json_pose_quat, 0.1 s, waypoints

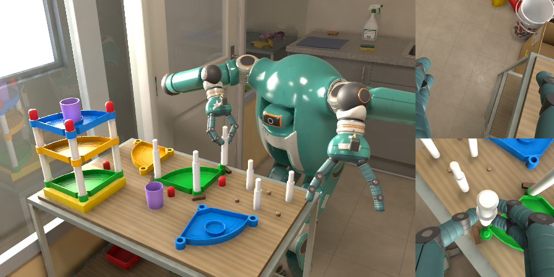R 433 26 161, 23 56 -80, 94 -33 4, 13, tips 0 -15 144, 12 15 147, -12 16 146. L 538 539 240, 46 33 -82, 57 -82 0, 126, tips 0 75 145, 12 -74 147, -12 -74 147. Base. Camera 1225 903 759, -57 -69 -45, -77 64 -2
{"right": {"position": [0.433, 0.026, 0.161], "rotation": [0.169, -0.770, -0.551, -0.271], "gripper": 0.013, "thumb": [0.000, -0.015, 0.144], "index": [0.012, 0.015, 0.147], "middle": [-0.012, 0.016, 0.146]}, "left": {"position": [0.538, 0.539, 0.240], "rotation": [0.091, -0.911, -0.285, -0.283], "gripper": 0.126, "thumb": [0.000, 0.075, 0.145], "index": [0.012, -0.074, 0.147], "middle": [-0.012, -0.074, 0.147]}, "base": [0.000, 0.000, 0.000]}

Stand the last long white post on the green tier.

{"right": {"position": [0.425, 0.006, 0.153], "rotation": [0.169, -0.771, -0.551, -0.271], "gripper": 0.000, "thumb": [0.000, 0.018, 0.124], "index": [0.012, -0.014, 0.131], "middle": [-0.012, -0.012, 0.133]}, "left": {"rotation": [0.090, -0.912, -0.280, -0.285]}}
